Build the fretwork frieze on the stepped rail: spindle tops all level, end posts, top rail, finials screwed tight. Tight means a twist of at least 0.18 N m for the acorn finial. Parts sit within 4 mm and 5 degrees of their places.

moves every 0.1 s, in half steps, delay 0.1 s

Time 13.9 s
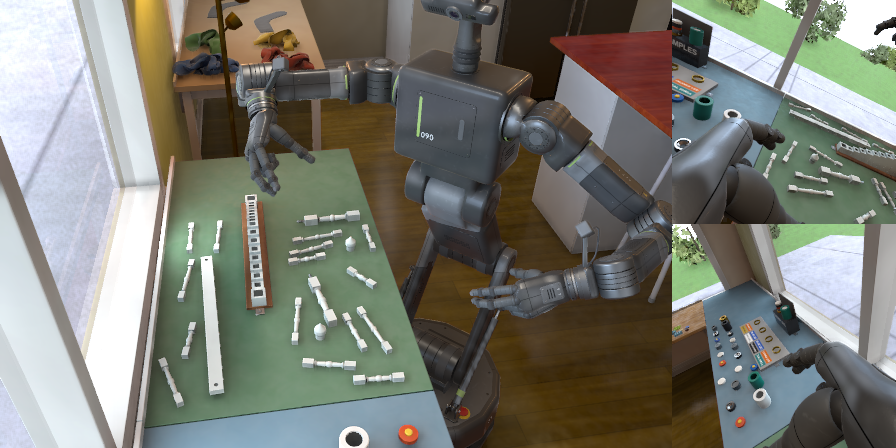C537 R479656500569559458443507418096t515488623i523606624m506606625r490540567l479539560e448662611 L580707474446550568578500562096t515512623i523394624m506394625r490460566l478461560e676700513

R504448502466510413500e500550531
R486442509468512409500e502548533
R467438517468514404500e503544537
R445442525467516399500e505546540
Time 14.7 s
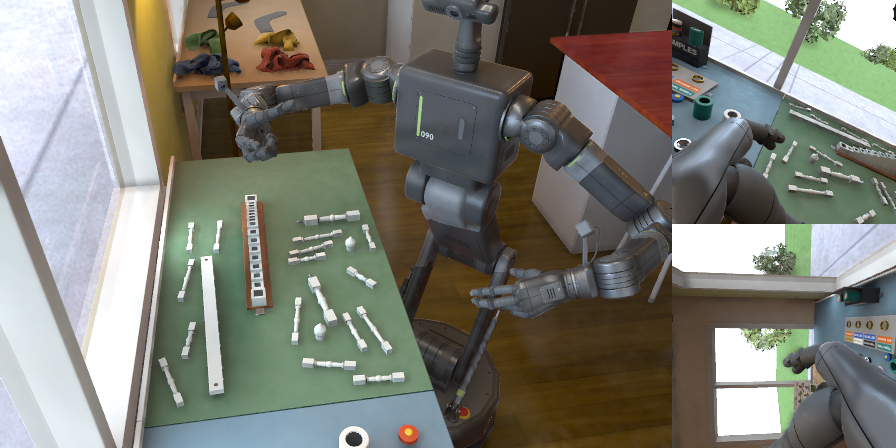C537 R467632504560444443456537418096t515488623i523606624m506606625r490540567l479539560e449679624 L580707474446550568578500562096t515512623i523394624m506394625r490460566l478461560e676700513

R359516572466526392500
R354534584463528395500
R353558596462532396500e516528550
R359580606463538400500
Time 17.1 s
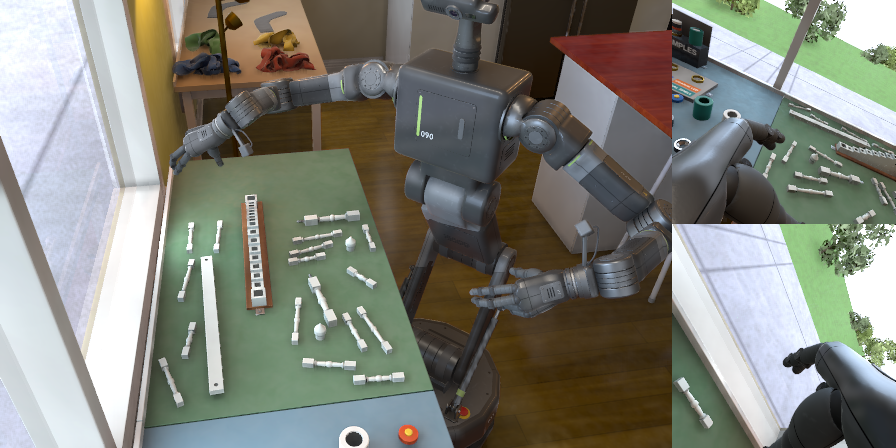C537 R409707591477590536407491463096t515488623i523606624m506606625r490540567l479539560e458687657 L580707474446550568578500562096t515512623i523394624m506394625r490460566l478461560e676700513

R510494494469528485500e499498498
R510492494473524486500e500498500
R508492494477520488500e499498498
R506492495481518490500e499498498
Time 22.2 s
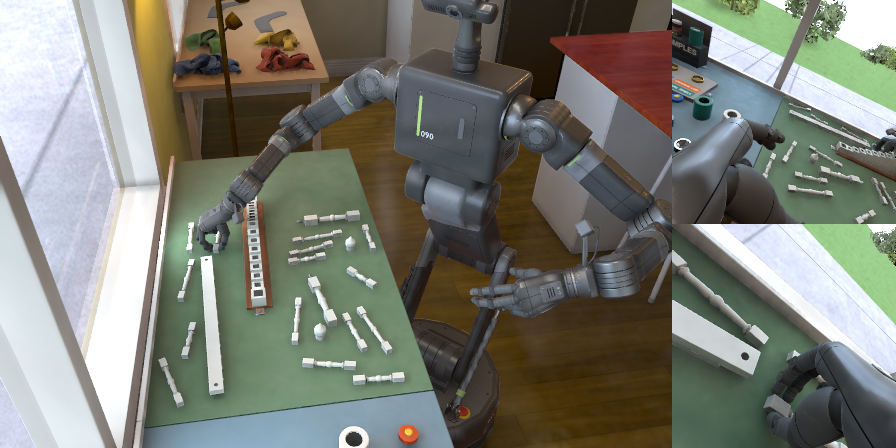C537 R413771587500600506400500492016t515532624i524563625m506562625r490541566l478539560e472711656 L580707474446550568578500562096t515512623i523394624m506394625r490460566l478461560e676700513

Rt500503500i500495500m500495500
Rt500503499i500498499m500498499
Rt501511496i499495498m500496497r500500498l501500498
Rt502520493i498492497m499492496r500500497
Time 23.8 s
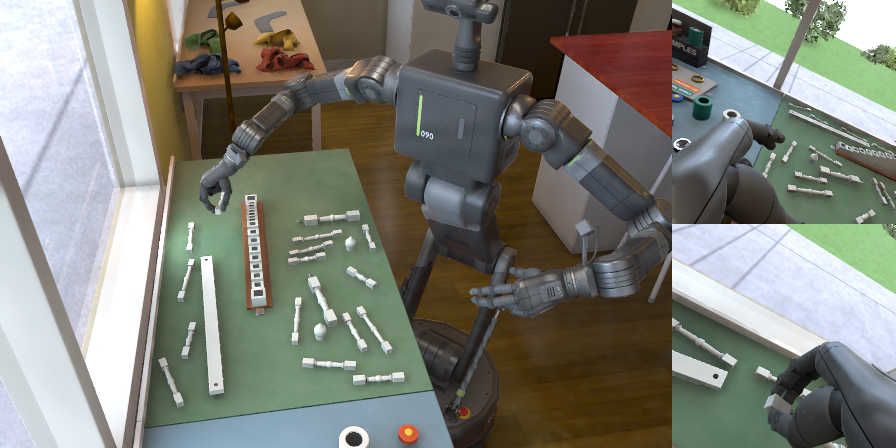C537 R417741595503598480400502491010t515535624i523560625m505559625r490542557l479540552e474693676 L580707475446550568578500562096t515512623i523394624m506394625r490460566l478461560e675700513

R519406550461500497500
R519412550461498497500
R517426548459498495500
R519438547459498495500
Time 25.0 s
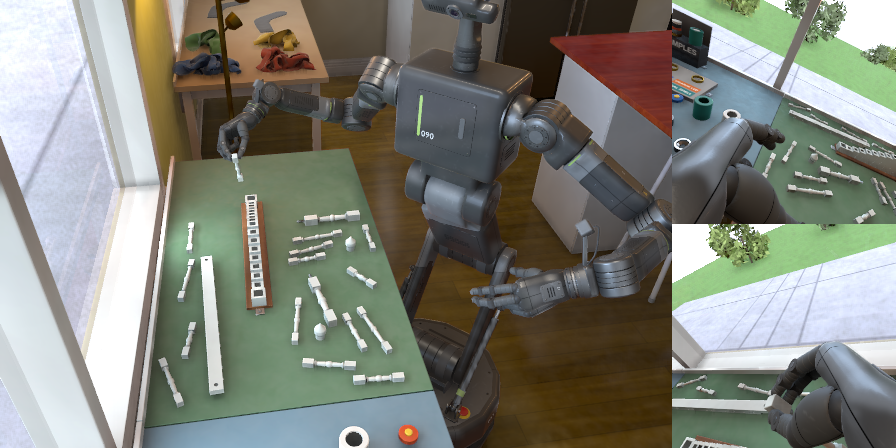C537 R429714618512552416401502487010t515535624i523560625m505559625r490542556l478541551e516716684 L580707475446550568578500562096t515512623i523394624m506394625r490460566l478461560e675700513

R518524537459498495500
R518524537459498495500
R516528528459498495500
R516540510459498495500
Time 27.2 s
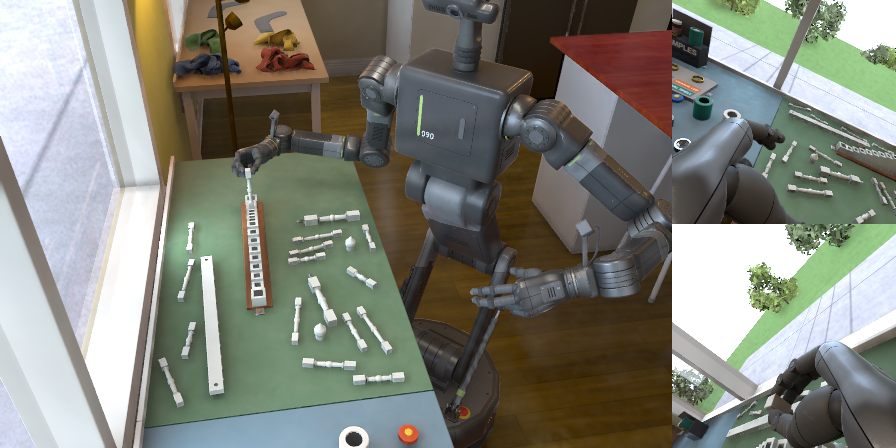C537 R435730622511505401401497488010t515535624i523560625m505559625r490542556l478541551e530734661 L580707475446550568578500562096t515512623i523394624m506394625r490460566l478461560e675700513

R497506500t501522491i499487495m500488494r499501499l500501500
R497508500t501525490i498486495m500487494
R497512500i498486494m500487493
R499516498t501526489
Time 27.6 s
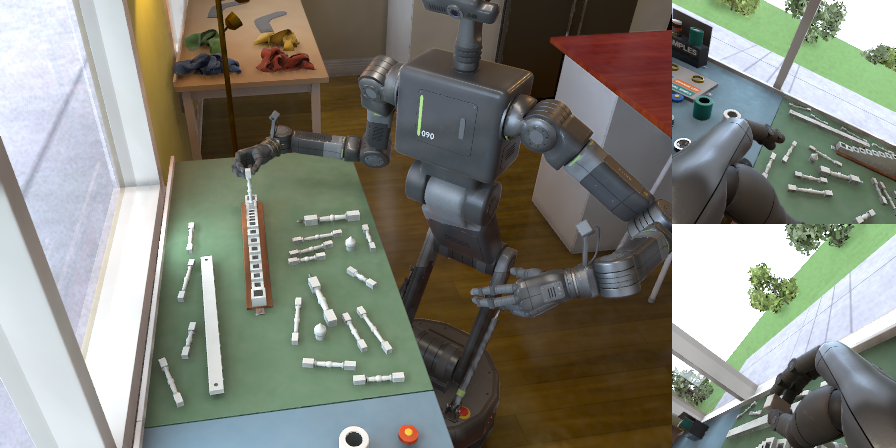C537 R436730622511505401401497488010t516535624i524559625m506559625r490543556l478542551e530734661 L580707475446550568578500562096t515512623i523394624m506394625r490460566l478461560e675700513

R499520498
R499522498
R497522500502502499500
R497522500
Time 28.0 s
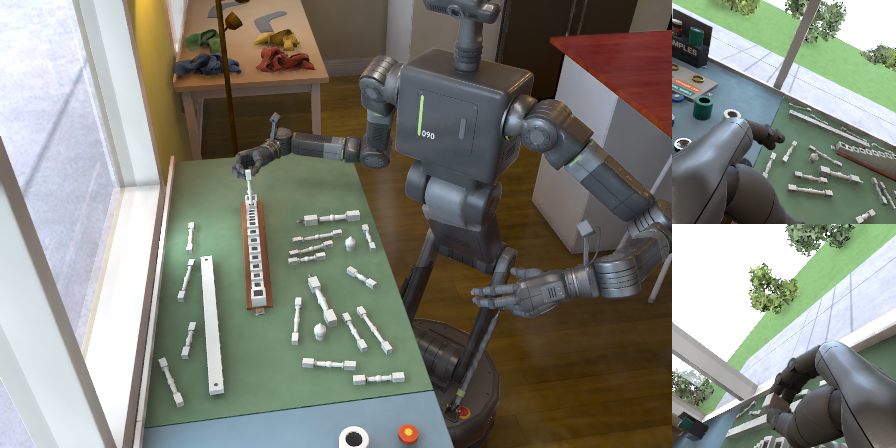C537 R436732622511505401401496489010t517535624i525560625m508559625r490543556l478542551e530734661 L580707474446550568578500562096t515512623i523394624m506394625r490460566l478461560e675700513

hold
Rt498525490m498487494
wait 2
R500516500t498532485i496482493m498484492
R500520500t499533483i496481492m498483491
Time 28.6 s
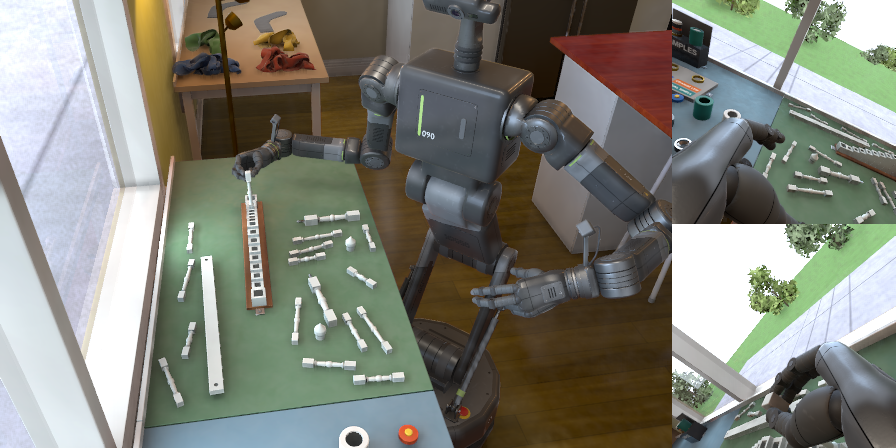C537 R435733622510505401401496489010t518535624i525560625m507559625r490543556l478542551e530735660 L580707475446550568578500562096t515512623i523394624m506394625r490460566l478461560e675700513

R499522498t499534483i495480492m497482491
R497522500
hold
Rt501534482
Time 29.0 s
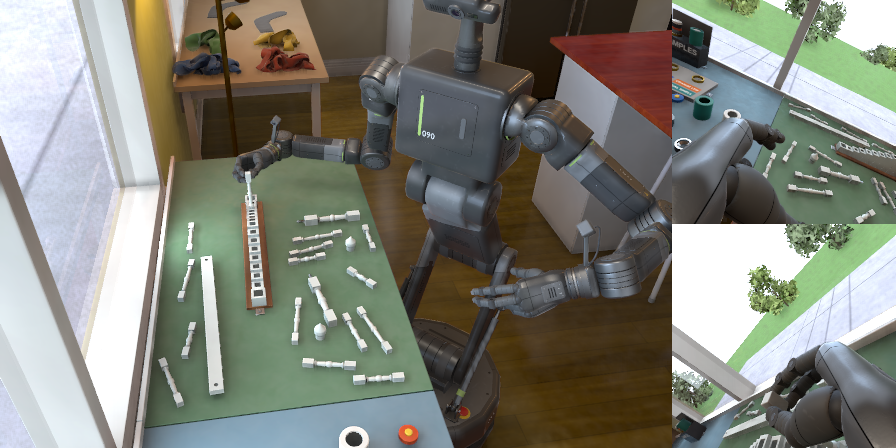C537 R436734622510505401401496489007t519536624i524560626m500556624r490543556l478542551e530735660 L580707475446550568578500562096t515512623i523394624m506394625r490460566l478461560e675700513

hold
hold
R500512500t499530485i497481492m505487493
R500506500t498527487i497483493m505488494
R500500500t497525489i497484494m503489495
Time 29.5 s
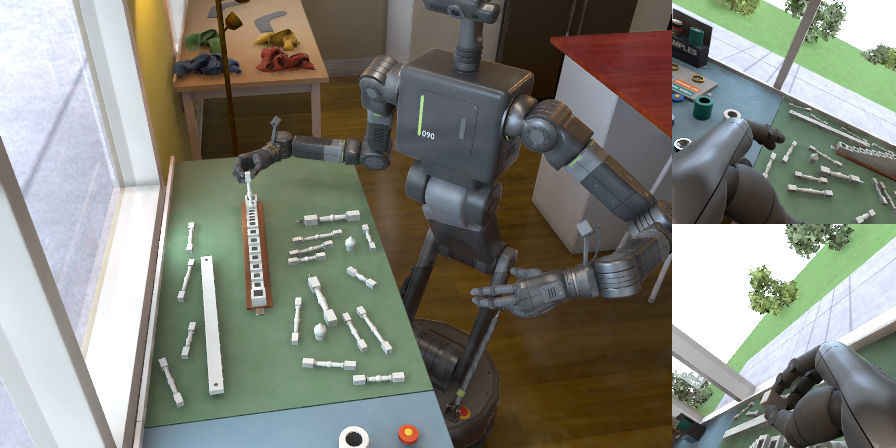C537 R436735622510505401401496490007t521536623i524561626m503557624r490543556l478542551e530735659 L580707474446550568578500562096t515512623i523394624m506394625r490460566l478461560e675700513

R500494500t496518493i498488496m501492496
Rt498507498i500496499m500497499
R499494498t499500500i500501500m499500500
Rt500499500i500501500m499501500
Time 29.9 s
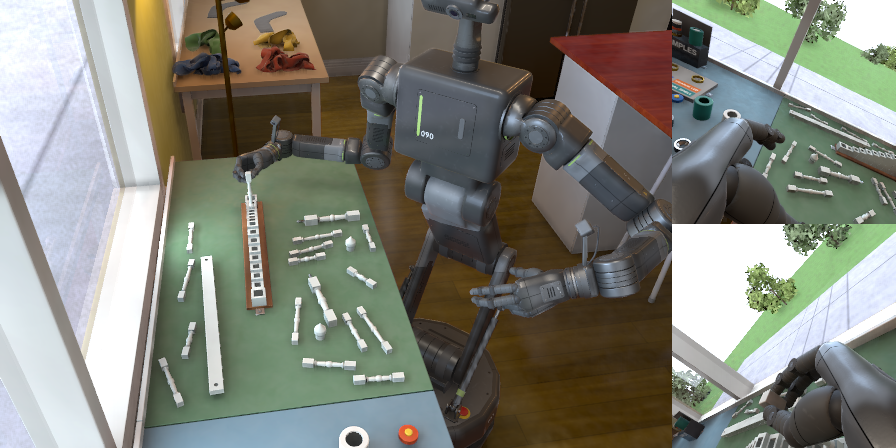C537 R436735622510506401401497489010t522535624i524561626m504558625r490543556l478542551e531735660 L580707475446550568578500562096t515512623i523394624m506394625r490460566l478461560e675700513

Rt500499499i500502499m499501499
Rt500499499i500503500m500501499
R499498498t499495500i500505500m500505500r500499501l500499501
Rt496494500m501507500r500499502
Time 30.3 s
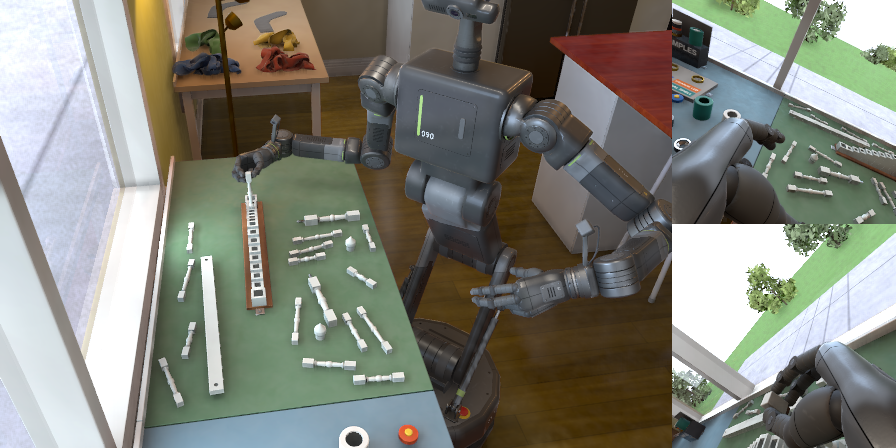C537 R436734622510506401401497489015t521533623i524564626m503561625r490543556l478542551e531735660 L580707475446550568578500562096t515512623i523394624m506394625r490460566l478461560e675700513

Rt496495501i500502500m502506501r500498506l500499504
Rt496498501m502502501r500499504l501497505
R498500501l501498505
R496494508t498500500r501498503l501499504
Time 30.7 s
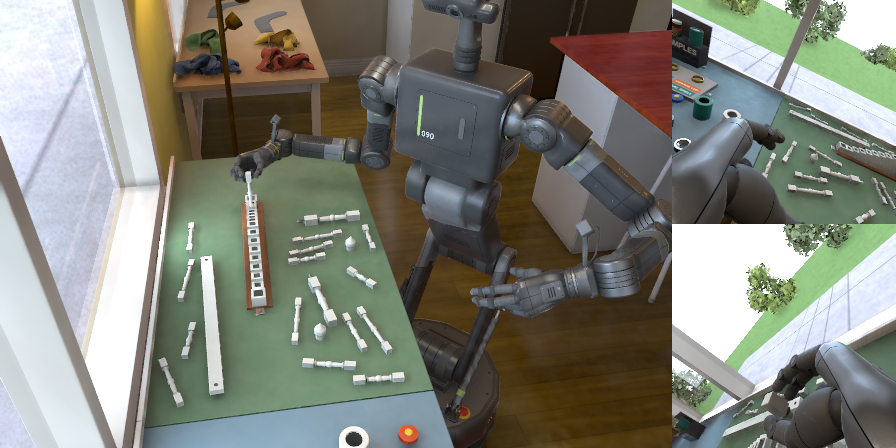C537 R436734622510506401401497489025t516527624i524567626m505567626r490541561l478539556e531735660 L580707475446550568578500562096t515512623i523394624m506394625r490460566l479461560e675700513

R496484519m501500500r501498503
R493468535500498500500r500499503
R491456545501494502500l500500501
R489444546505484503500r500501501
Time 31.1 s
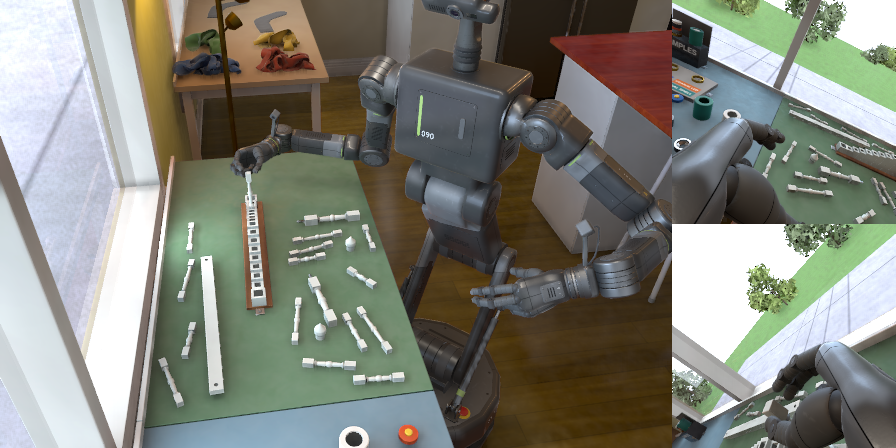C537 R435730626511506401401497489025t515527624i524567626m506566626r490539564l479539559e530734662 L580707475446550568578500562096t515512623i523394624m506394625r490460566l478461560e675700513

R488438539511474507500r500501501
R487434532513468510500r500501501
R488434526513464510500
R490434522513464510500r500500501
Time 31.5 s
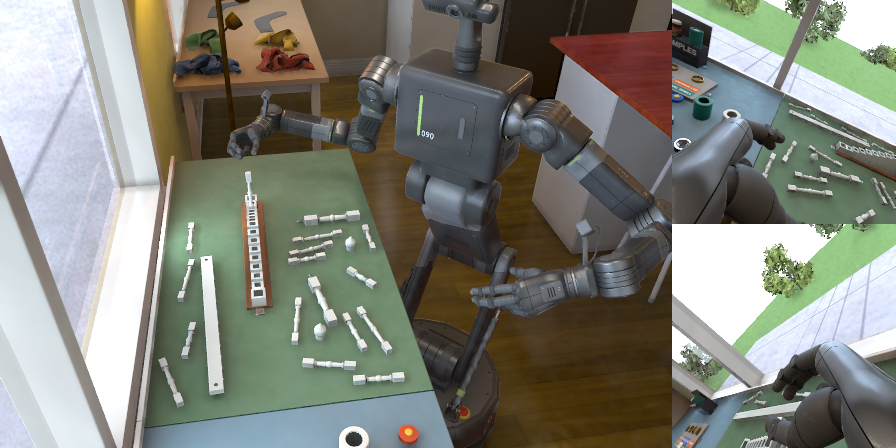C537 R434719634526513404404493473025t515527624i524567626m506567626r490540565l478539559e521727672 L580707475446550568578500562096t515512623i523394624m506394625r490460566l478461560e675700513

R491438521515464508500
R493448516512470508500
R493460514510478505500
R497478505505488503500
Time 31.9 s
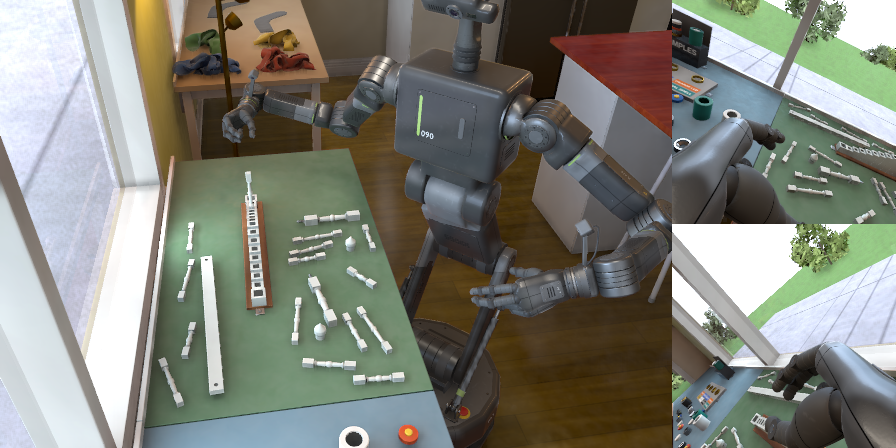C537 R433709638545522414413491452025t515527624i524567626m506567626r490540566l478539559e508718679 L580707475446550568578500562096t515512623i523394624m506394625r490460566l478461560e675700513

hold
R500498497500498500500
hold
hold
B501504500
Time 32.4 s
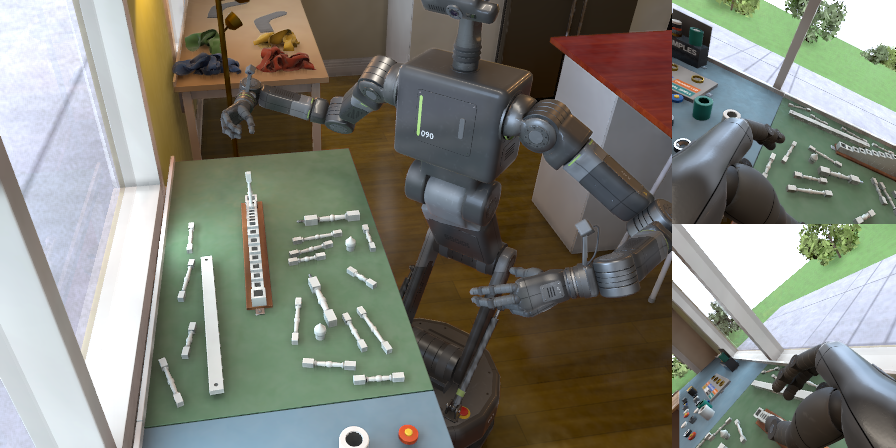C537 R433707639548524416415492449025t515527624i524567626m506567626r490540566l478539559e504715681 L580707475446550568578500562096t515512623i523394624m506394625r490460566l478461560e675700513

B503516501
B506531503
B507541504
B507539504
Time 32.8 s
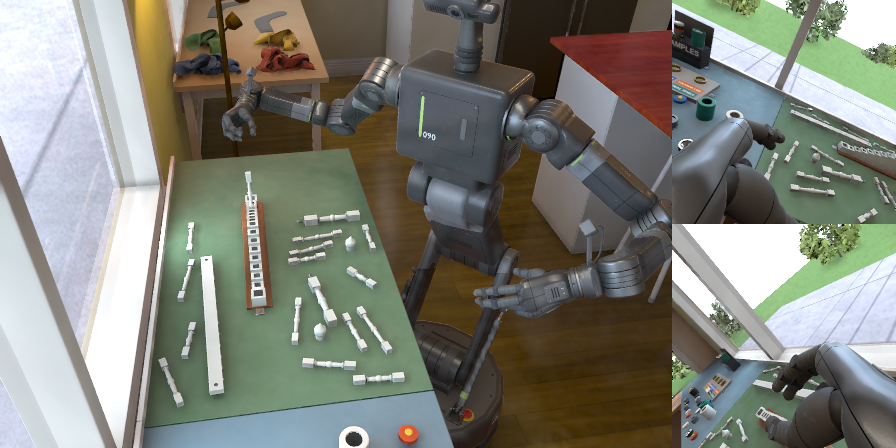C537 R435708636549523416415492448025t515527624i524567626m506567626r490540566l478539559e508715676 L583706472446551567578500562096t515512623i523394624m506394625r490460566l479461560e680700509

B505528502
R492504506
hold
hold
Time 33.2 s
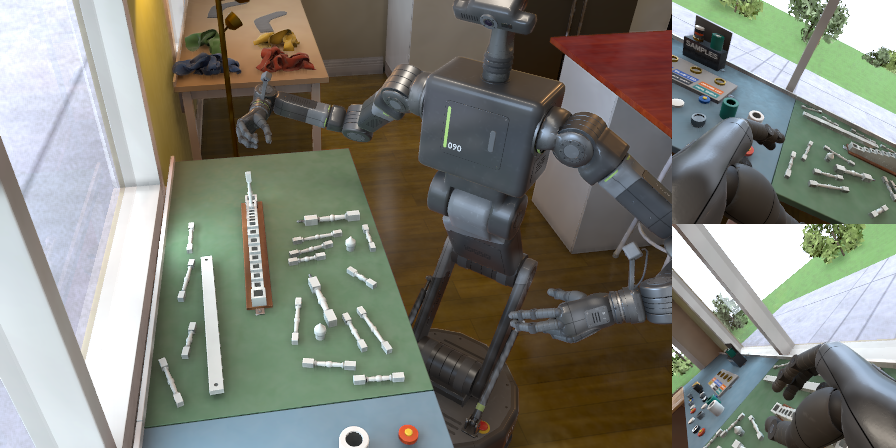C537 R447705622549525417415491448025t515527624i524567626m506567626r490540566l478539559e516715666 L595708459445549567578500563096t515512623i523394624m506394625r490460566l478461560e689700500

hold
hold
hold
hold
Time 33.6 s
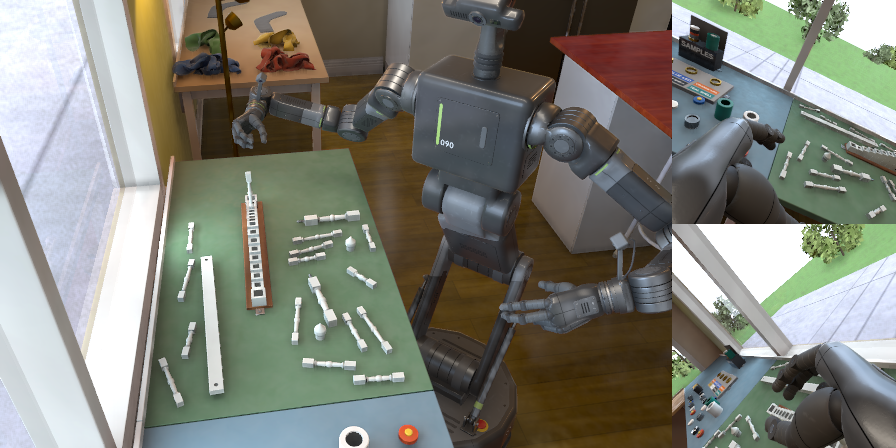C537 R443707626549524416415492448025t515527624i524567626m506567626r490540566l478539559e515715667 L592706463446551567578500563096t515512623i523394624m506394625r490460566l478461560e688700501

hold
hold
hold
hold
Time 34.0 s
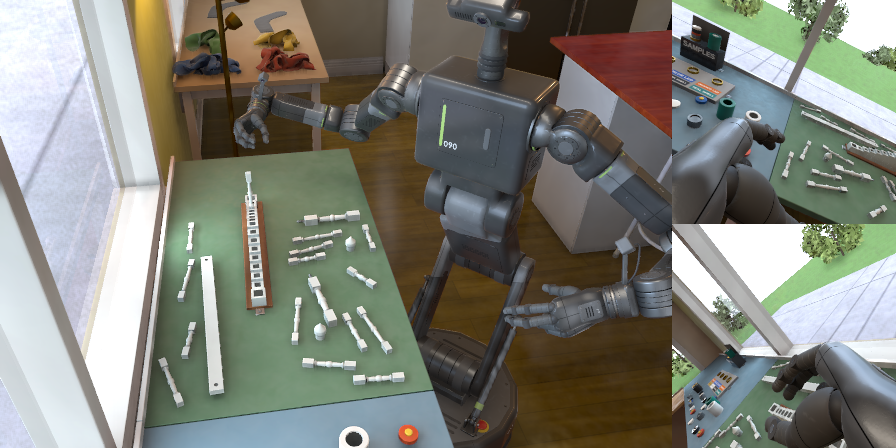C537 R445707625549524416415492448025t515527624i524567626m506567626r490540566l478539559e515715667 L593707462445550567578500563096t515512623i523394624m506394625r490460566l478461560e688700501

R509506492502496506500t500499500i500501500m500502500
R521514488506490513500t500496500i500503500m500504500
R537526482511484522500
R547534478513478528500
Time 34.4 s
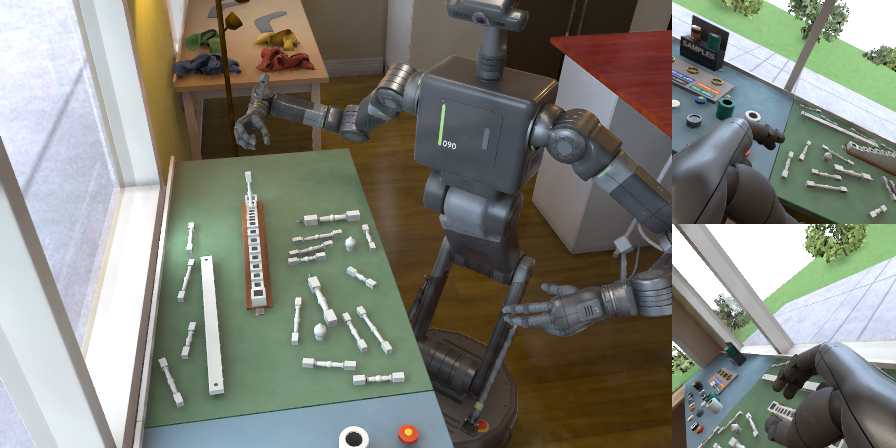C537 R446708624550527418417489446028t515526624i524568626m506569626r490540566l478539559e516715667 L593707462445550567578500563096t515512623i523394624m506394625r490460566l478461560e688700501

R553538476516476531500
R555538475516476531500
R553538476514476532500
R555540475514474532500
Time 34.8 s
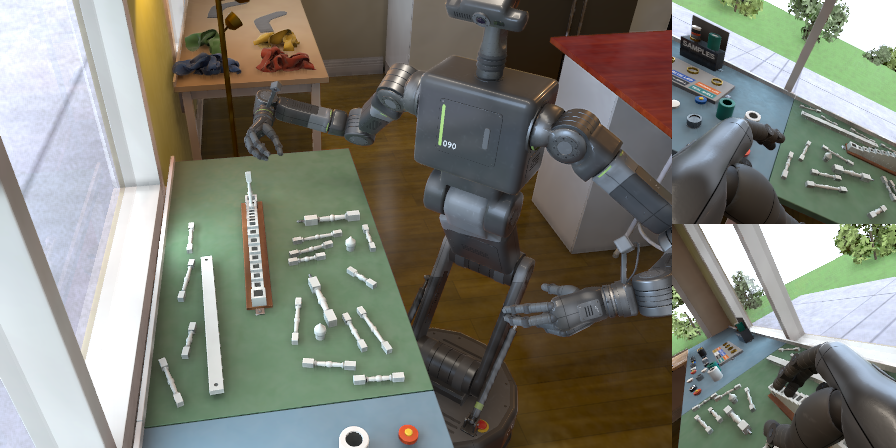C537 R455716621554544429428480433032t515523624i524570626m506570626r490540566l478539559e520718666 L593707462445550567578500563096t515512623i523394624m506394625r490460566l478461560e688700501

R552538475514474532500
R552538475516476531500
R550536476516476531500e533500508
R552536477514476532500e538486523
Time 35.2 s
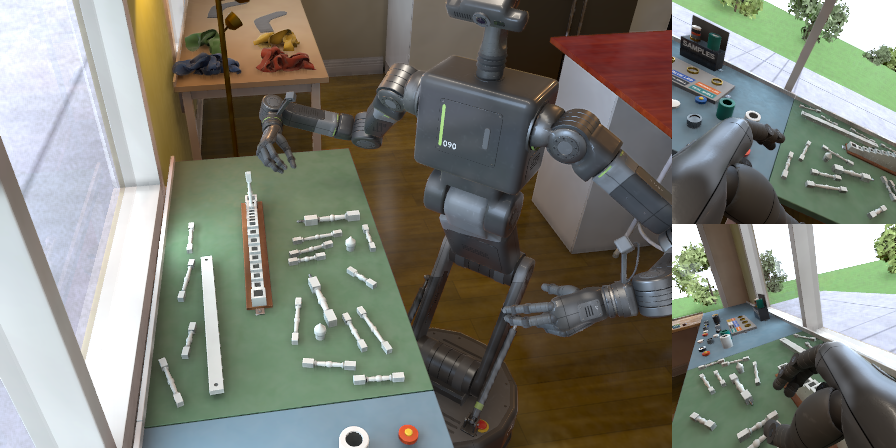C537 R466724617554561442445473421032t515523624i524570626m506570626r490540566l478539559e525720665 L593707462446550567578500563096t515512623i523394624m506394625r490460566l478461560e688700501

R552534477514474532500e537486522
R550536479514476532500e536496512
R549534477514476532500e534504500
R547534478514476532500
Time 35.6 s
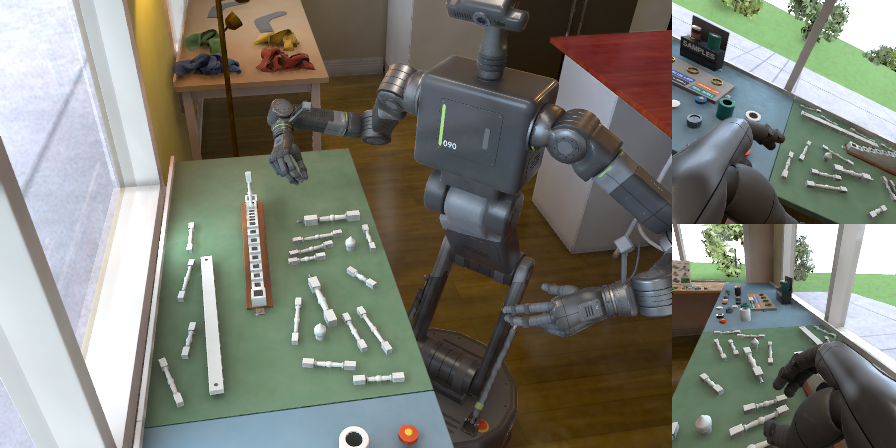C537 R475731614547577457465472411032t515523624i524570626m506570626r490540566l478539559e532719668 L593707462445550567578500563096t515512623i523394624m506394625r490460566l478461560e688700501

R547532478516474531500
R546532480516476531500
R546532480514476532500
R549534480514476532500
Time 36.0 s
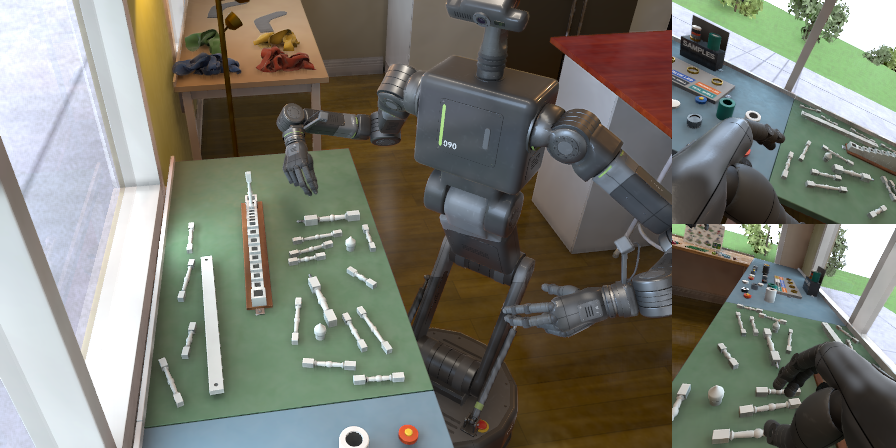C537 R484738610535589472485476404032t515523624i524570626m506570626r490540566l478539559e538720668 L593707462445550567578500563096t515512623i523394624m506394625r490460566l478461560e688700501

R549534480514476532500
R549534480514476532500
R546536480514476532500
R546540480516474531500
